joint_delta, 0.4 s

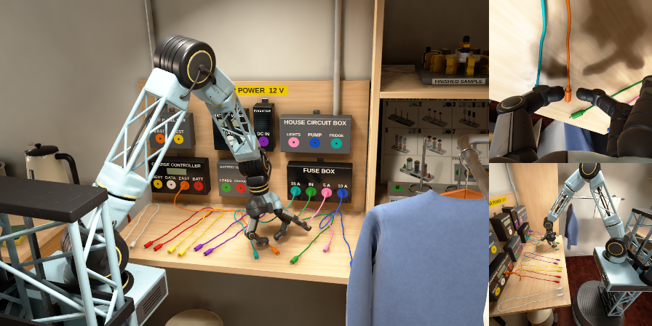R joints 39 30 18 118 -36 34 54, 575 -280 30, -1 -19 -98, 68 -72 13, 19, tips 0 -22 158, 30 124 157, 0 20 160, -30 124 157. Torso joints 461. Base. Camera -755 -720 836, 87 34 -35, 35 -94 -5

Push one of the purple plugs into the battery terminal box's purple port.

R425457503492578629677499t500500500i500500500m500500500r500500500
